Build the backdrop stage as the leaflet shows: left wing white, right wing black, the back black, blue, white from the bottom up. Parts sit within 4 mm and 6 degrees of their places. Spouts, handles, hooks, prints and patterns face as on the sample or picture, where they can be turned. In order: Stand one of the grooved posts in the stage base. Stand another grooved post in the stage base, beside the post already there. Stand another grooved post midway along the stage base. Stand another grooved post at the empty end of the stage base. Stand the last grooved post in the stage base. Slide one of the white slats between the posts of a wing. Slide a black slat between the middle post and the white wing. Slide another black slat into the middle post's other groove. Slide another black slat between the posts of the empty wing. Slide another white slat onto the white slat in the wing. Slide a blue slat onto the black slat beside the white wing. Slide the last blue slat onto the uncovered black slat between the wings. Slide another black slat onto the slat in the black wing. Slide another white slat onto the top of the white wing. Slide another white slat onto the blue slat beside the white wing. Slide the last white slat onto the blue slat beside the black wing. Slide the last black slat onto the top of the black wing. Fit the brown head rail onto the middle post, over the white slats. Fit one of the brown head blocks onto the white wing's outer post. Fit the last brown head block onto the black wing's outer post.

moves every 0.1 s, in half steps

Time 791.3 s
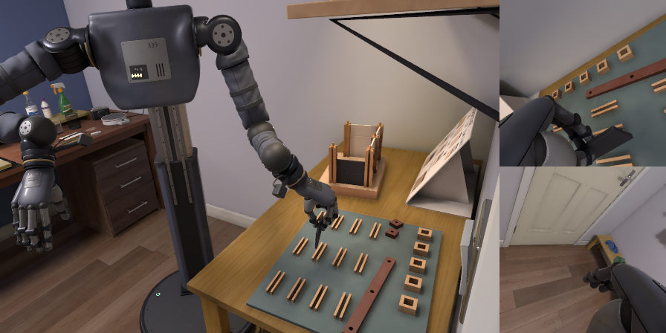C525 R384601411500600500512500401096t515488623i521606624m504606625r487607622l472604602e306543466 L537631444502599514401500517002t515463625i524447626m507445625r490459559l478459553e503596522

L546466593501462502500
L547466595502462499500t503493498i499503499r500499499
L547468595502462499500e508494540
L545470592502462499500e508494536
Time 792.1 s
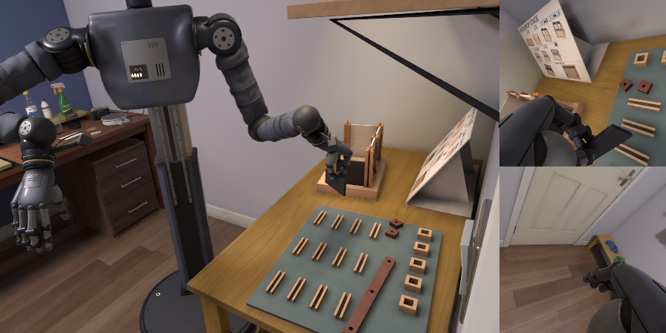C525 R384601411500600500512500401096t515488623i521606624m504606625r487607622l472604602e306543466 L556617483494599512408499461002t515463625i524447626m507445625r490458559l478459553e502595536

L543470586503462501500e454514464
L543470588502462499500e464512457
L543470588502462499500e481506456
L543470588502462499500e497502455
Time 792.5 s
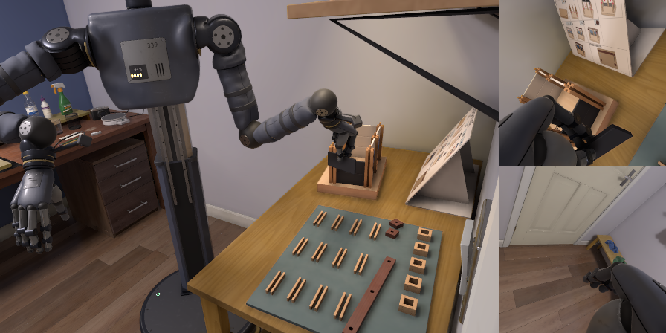C525 R384601411500600500512500401096t515488623i521606624m504606625r487607622l472604602e306543466 L565610502490599510423499436002t515463625i524447626m507445625r490458559l478459553e495597528

L544470590502464499500e513498456
L544470590502464499500e527494459
L543470586502464499500e539488464
L535474570502466499500e540486468
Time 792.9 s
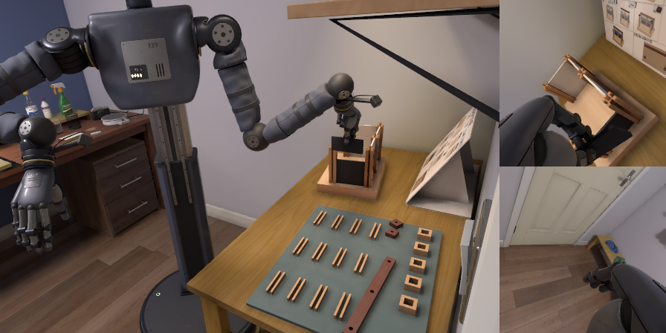C525 R384601411500600500512500401096t515488623i521606624m504606625r487607622l472604602e306543466 L574604521487599507444499417002t515463625i524447626m507445625r490458559l478459553e500596520

L527482553502472499500e535486470
L522490543502480499500e525488473
L518498534502488499500e516490473
L512510521e501494469
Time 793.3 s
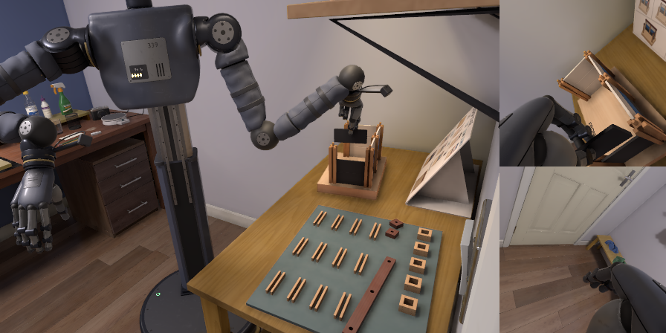C525 R384601411500600500512500401096t515488623i521606624m504606625r487607622l472604602e306543466 L579602531486599505458499409002t515463625i524447626m507445625r490458559l478459553e506594514

L505520511e490496469
L502516504e491498480
L500506500500500500500
hold
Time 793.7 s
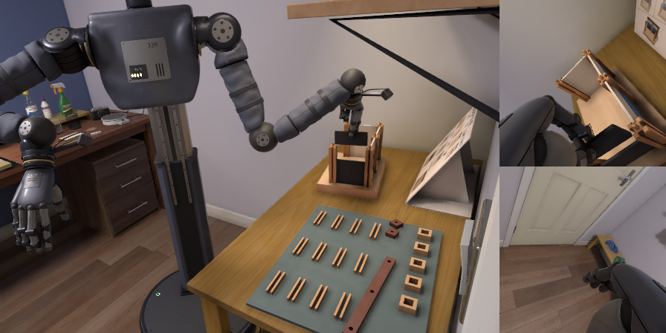C525 R384601411500600500512500401096t515488623i521606624m504606625r487607622l472604602e306543466 L580604533486599505458499409002t515463625i524447626m507445625r490458559l478459553e504593509

hold
L502502499506496499500
L504502498512492501500e504496485
L504504500512490501500e506492475
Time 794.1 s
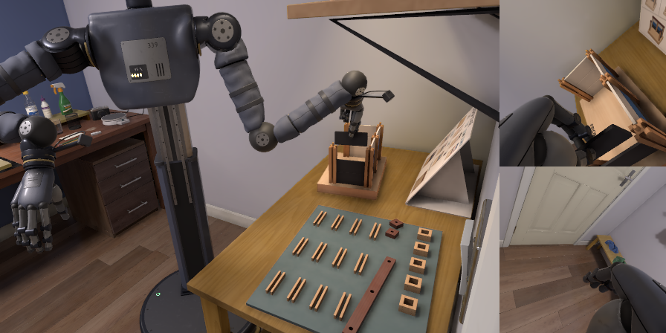C525 R384601411500600500512500401096t515488623i521606624m504606625r487607622l472604602e306543466 L580605533486599509461503408002t515463625i524447626m507445625r490458559l478459553e505593508

L505504497510492502500
L502510499507496501500e500494480
L501514502503498501500e494496478
L498518501e492496479
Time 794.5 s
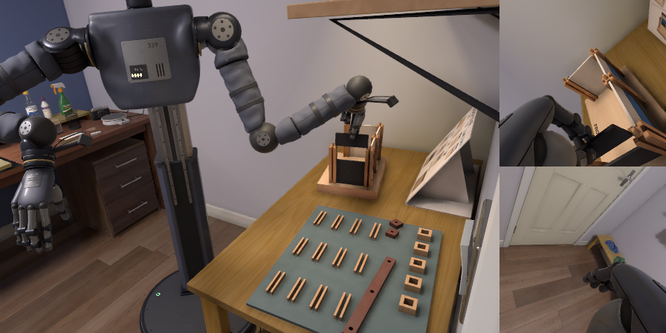C525 R384601411500600500512500401096t515488623i521606624m504606625r487607622l472604602e306543466 L581607533484598513465507407002t515463625i524447626m507445625r490458559l478459553e505592503

L500516500e492496484
hold
L500502500
hold
hold
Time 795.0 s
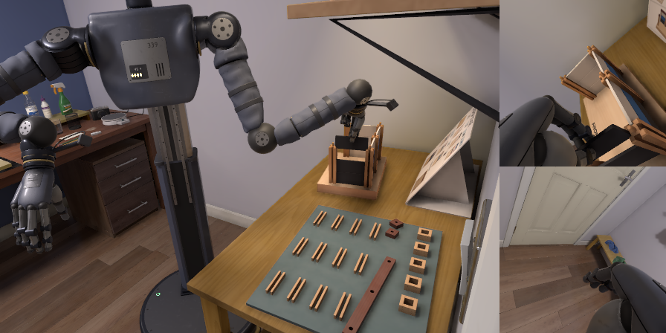C525 R384601411500600500512500401096t515488623i521606624m504606625r487607622l472604602e306543466 L581609533484598513465507407002t515463625i524447626m507445625r490458559l478459553e504591501

L500516500
L500532500
L500540500
L500540500
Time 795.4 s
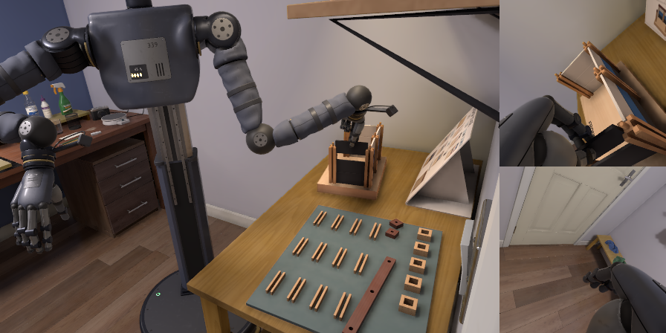C525 R384601411500600500512500401096t515488623i521606624m504606625r487607622l472604602e306543466 L581615533484598513465507407002t515463625i524447626m507445625r490458559l478459553e502592502

L500532500
L500522500
L500510500
hold
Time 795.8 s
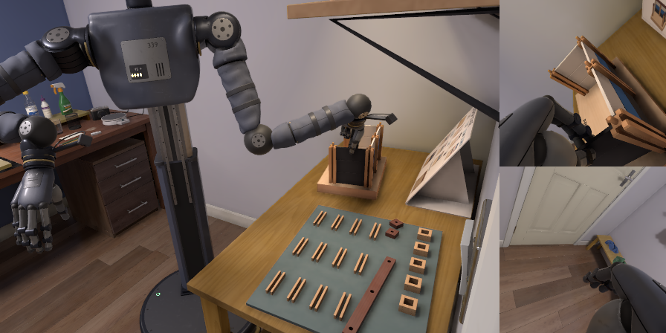C525 R384601411500600500512500401096t515488623i521606624m504606625r487607622l472604602e306543466 L581620533484598513465507407002t515463625i525447626m507445625r490458559l478459553e501592502

L500500500
hold
Lt501495498i499503499
L500498500t500498500i500501500m500501500
L500496500t500501500i500499500m500499500
L500496500t500502500i500498500m500498500
L500494500t500503500i500496500m500496500
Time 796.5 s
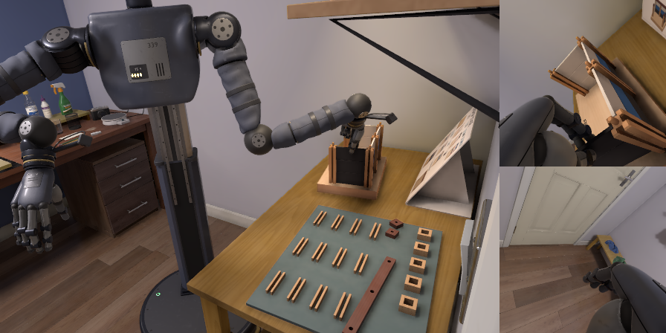C525 R384601411500600500512500401096t515488623i521606624m504606625r487607622l472604602e306543466 L581619533484598513465507407005t515465625i525445626m507444625r490458559l478459553e501592502

L500478500t500504500i500495500m500495500
L500462500t500511499i499487499m500488500r500501503l500501502
L498448496t500517499i500481499m500482500r500502503l501502503
L498444490500502500500t500514499i499484499m500486500r500502504l501502503
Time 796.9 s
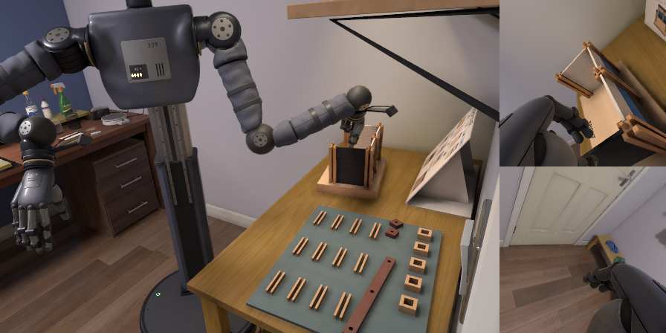C525 R384601411500600500512500401096t515488623i521606624m504606625r487607622l472604602e306543466 L581612533484598513465507407028t515475624i524433625m507431625r490460561l478461555e502591501

L496460478500504500500t500508500i500491500r500501503l501501503
L494482468498510501500
L492500455496520502500r500500502
L491508447496528500500r500500502l500500501
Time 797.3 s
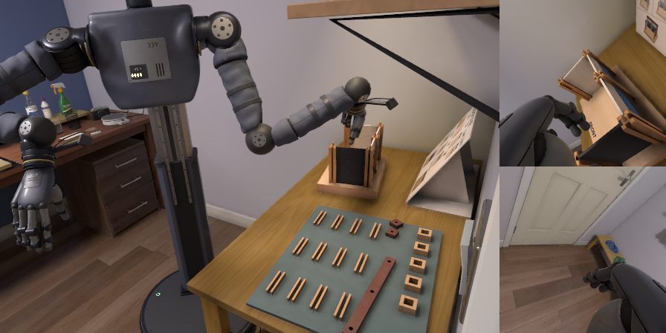C525 R384601411500600500512500401096t515488623i521606624m504606625r487607622l472604602e306543466 L580607526485598513457506410044t515483624i524424625m507424625r490461564l479462558e501591498

L487518435496532500500l500500501
L486524423496536500500r500499501e454510497
L484528415496536500500r500499501l500499501
L483528413496536500500
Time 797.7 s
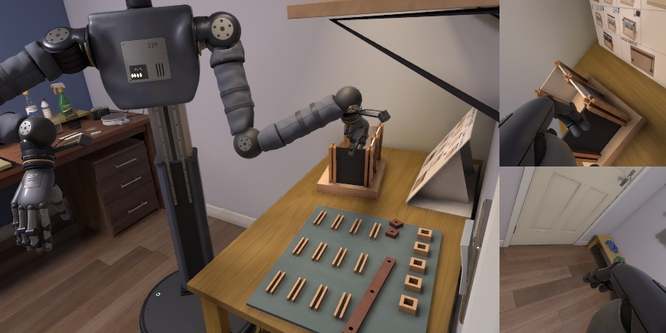C525 R384601411500600500512500401096t515488623i521606624m504606625r487607622l472604602e306543466 L577612510489598514435503424044t515483624i524424625m507424625r490460566l479462559e491593497

L484530410496536500500
L484530410494536501500e474510519
L485530407494536501500e489514538
L484532408494536501500e495512536
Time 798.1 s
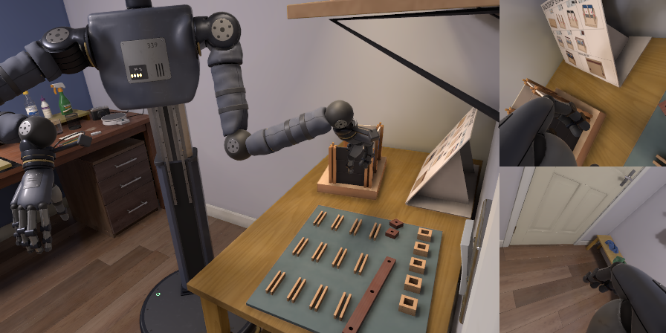C525 R384601411500600500512500401096t515488623i521606624m504606625r487607622l472604602e306543466 L573618490492599513417501444044t515483624i524424625m507424625r490460566l479461559e485594500

L484532408494538501500e494506520
L485530412494538501500e506508526
L487528416494536501500e520510539
L489526424496536500500e531508543
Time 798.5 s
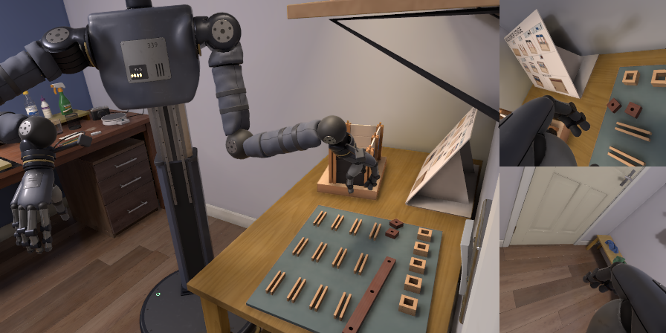C525 R384601411500600500512500401096t515488623i521606624m504606625r487607622l472604602e306543466 L570625470495599511405499469044t515483624i524424625m507424625r490460566l479461559e487596506

L488526428494536501500e537504540
L489526425494536501500e543500535
L490526423494536501500e555496532
L490528421494536501500e561492527
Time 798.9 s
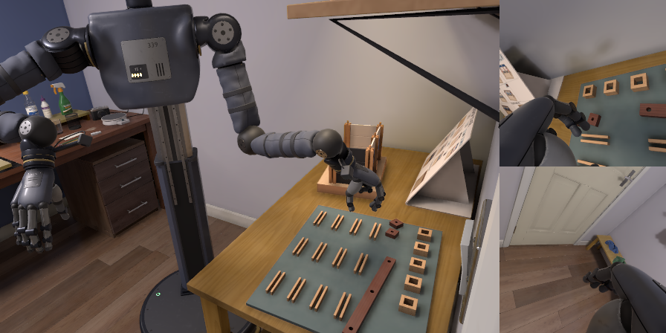C525 R384601411500600500512500401096t515488623i521606624m504606625r487607622l472604602e306543466 L567630454498600509400498497044t515483624i524424625m507424625r490460566l479461559e496596513

L489530419494536501500e545490507
L489530419494536501500
L488528417494536501500
L490526417493538499500
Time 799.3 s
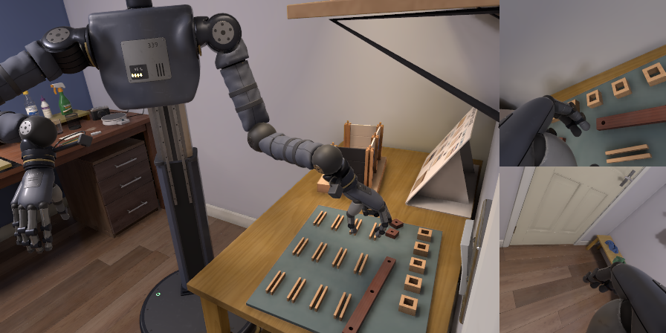C525 R384601411500600500512500401096t515488623i521606624m504606625r487607622l472604602e306543466 L564637436499600506403497524044t515483624i524424625m507424625r490460566l479461559e503594511

L490526417493538499500
L490528417494536501500
L490526423496532500500
L494520435495530498500
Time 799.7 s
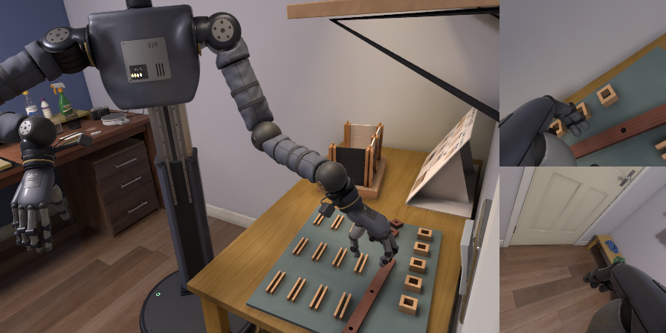C525 R384601411500600500512500401096t515488623i521606624m504606625r487607622l472604602e306543466 L562644418500600503413498549044t515483624i524424625m507424625r490460566l479461559e507591502

L497514455496526500500
L498508472496520500500
L498510477
L497514475498504501500
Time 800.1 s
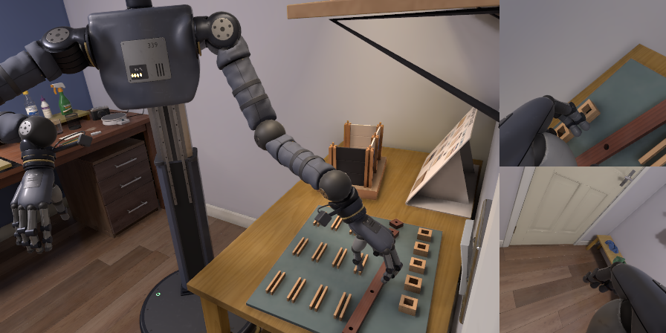C525 R384601411500600500512500401096t515488623i521606624m504606625r487607622l472604602e306543466 L561646410500600500421500561044t515483624i524424625m507424625r490460566l479461559e509588498

L497512484
L499504494
L500500500
hold
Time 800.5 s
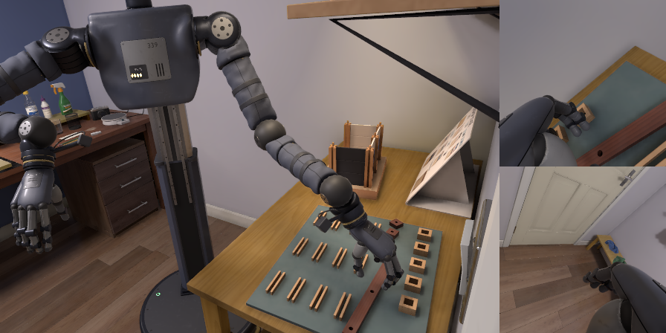C525 R384601411500600500512500401096t515488623i521606624m504606625r487607622l472604602e306543466 L560648407500600500421500562044t515483624i524424625m507424625r490460566l479461559e509587496

hold
hold
L500512500t500495500i500505500m499505500
L498526501500498500500
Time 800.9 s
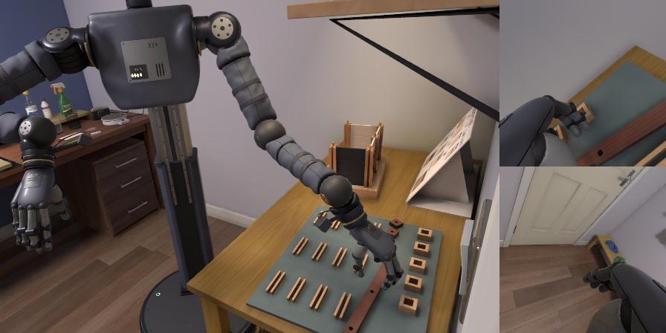C525 R384601411500600500512500401096t515488623i521606624m504606625r487607622l472604602e306543466 L560649408500600500421500561042t515482624i524425625m507425625r490460566l479461559e509587496

L498536501i500505500
L498538501t500496500i500505500m500504500
L500532500i500505500m500504500
L500522500t500496500i500505500m500504500
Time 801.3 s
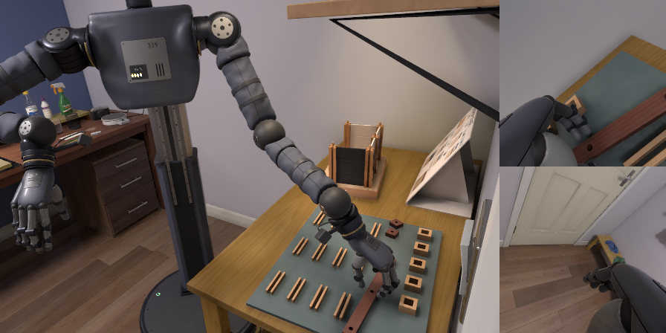C525 R384601411500600500512500401096t515488623i521606624m504606625r487607622l472604602e306543466 L560657408500600500421500561030t515477624i524432625m506431625r490460566l479461559e508586493

L500512500t500496500i500505500m500504500
Lt500496500i500505500m500504500
Lt500496500i500505500m500504500
Lt500501500i499500500m500505500
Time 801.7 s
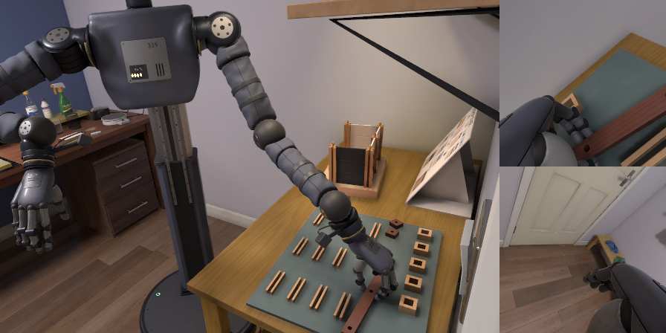C525 R384601411500600500512500401096t515488623i521606624m504606625r487607622l472604602e306543466 L560658408500600500421500561023t515474625i524436626m506435625r490460566l479461559e508586493

L499496503t500499500i499502500m501500500
L499480503t500493498i499504499m500501499r500500499
L503462507t501487497i499507498m500503498r500500497l500500497
L513446532t501486497i499507498m500506498l501500497
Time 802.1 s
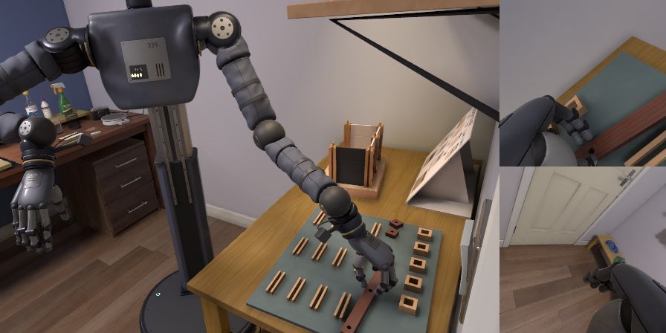C525 R384601411500600500512500401096t515488623i521606624m504606625r487607622l472604602e306543466 L560654408500600500421500561014t515468623i523440625m506437624r490460565l479461559e508587495

L523440558500498500500t501491498r500500497
L530444579500496500500t499505502i501499501m500500501r500500502l500500502
L535452589500496500500t499504503i501500502m500501502l500500503
L538458595500496500500t499503502i501501501m500502501
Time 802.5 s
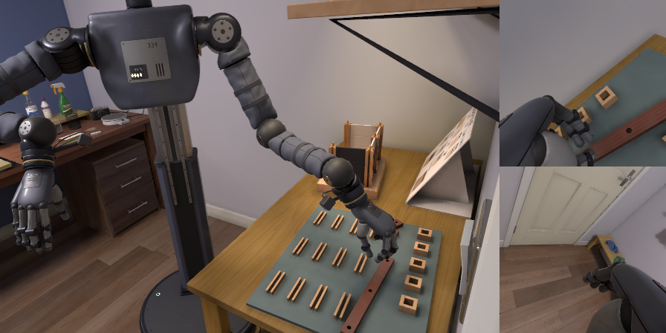C525 R384601411500600500512500401096t515488623i521606624m504606625r487607622l472604602e306543466 L566642424500600500419501559009t515465624i523442625m506440625r490460565l479461559e511591511

L538460595500496500500t500497500i500504500m500504500
L535462594501496502500t500495500i500506500m500505500e523496582
L535460594501496502500
L536460596502496499500t500496500m500504500
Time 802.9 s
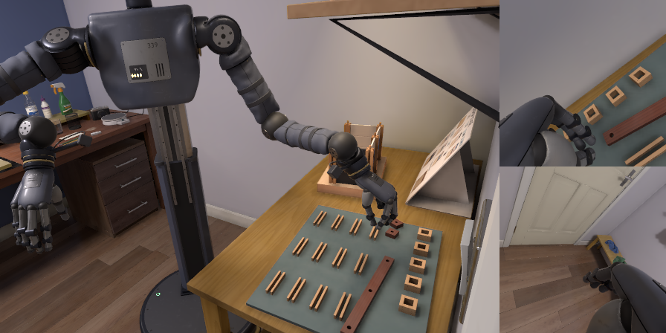C525 R384601411500600500512500401096t515488623i521606624m504606625r487607622l472604602e306543466 L574633445500600499417500556000t515461624i524448626m506446625r490460566l479461560e515591529

L536462596502494499500t500496500m500504500
L536462596t500498499i500502499m500501499
L534462597501496502500t500493497i499505498m500503498r500500499l500500499
L534464597501494502500t501488495i498507497m499505497r500500497l500500497
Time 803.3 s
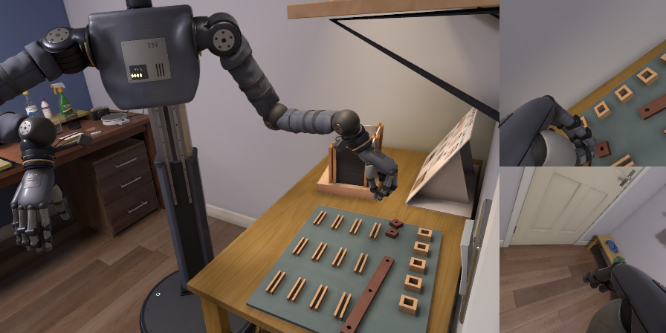C525 R384601411500600500512500401096t515488623i521606624m504606625r487607622l472604602e306543466 L582625466500600500416500554000t515459624i524450625m506448624r490460566l479461559e517588545

L535464598500494500500t501491497i499505498m499504498l501500497
L535464598500496500500t500498500i499502500m500501501r500500497
L534464597500496500500m500500501r500500497l501500498
L534466597500496500500i499502499m500501500
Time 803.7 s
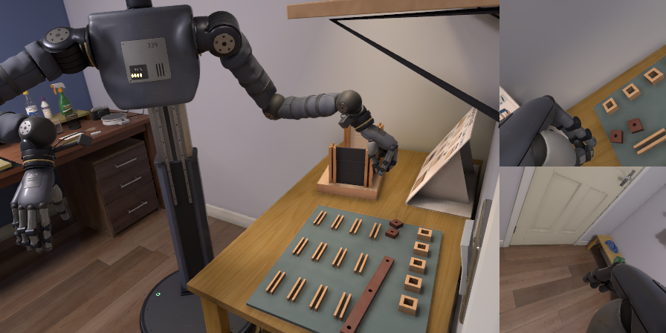C525 R384601411500600500512500401096t515488623i521606624m504606625r487607622l472604602e306543466 L590617487500600500414500550000t515459624i524450626m506449625r490460562l479461556e517582559

L533468599500496500500t501497499r499499498l500499499
L533470599502496499500t501496499
L531470600503496501500
L530472601501496502500
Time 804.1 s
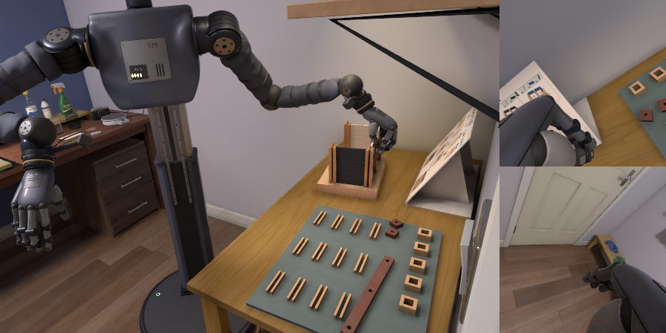C525 R384601411500600500512500401096t515488623i521606624m504606625r487607622l472604602e306543466 L597610509500600500412500548000t514460624i523452625m506449625r490459560l479460555e515576571

L530476603500496500500
L529480604
L525484605500496500500
L523488606500496500500i500499500
